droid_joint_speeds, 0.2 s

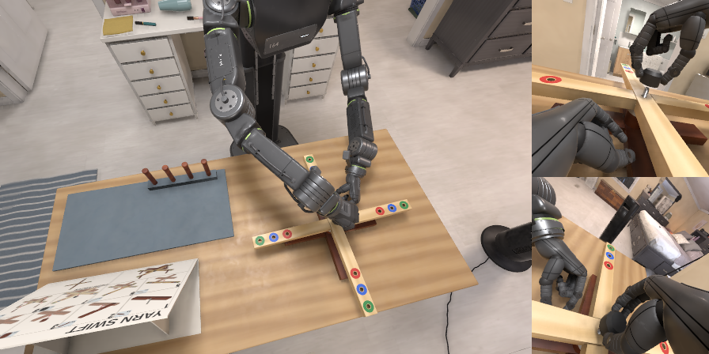R joints 73 23 -66 44 93 -61 -43, 688 -150 117, -1 3 -100, 58 82 2, 25, tips 13 20 104, 20 57 106, 5 57 105, -9 36 47, -18 35 43. L joints 39 0 -40 59 49 -31 39, 633 -104 33, 1 -82 -58, -100 -1 0, 4, tips 13 -27 105, 13 -51 105, 5 -37 63, -8 -34 56, -18 -33 50. Torso joints 738. Base. Camera 798 -442 767, -43 23 -88, 45 89 1

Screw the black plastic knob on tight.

[0.00, 0.00, 0.00, 0.00, 0.00, 0.01, 0.00, 0.88, 0.000, 0.000, 0.000, 0.000, 0.000, 0.000, 0.000, 0.000, 0.000, 0.000, 0.000, 0.000, 0.000, 0.000, 0.000, 0.00, 0.00, 0.00, 0.00, 0.00, 0.00, 0.00, 0.94, 0.000, 0.000, 0.000, 0.000, 0.000, 0.000, 0.000, 0.000, 0.000, 0.000, 0.000, 0.000, 0.000, 0.000, 0.000, 0.000, 0.000, 0.000, 0.00]
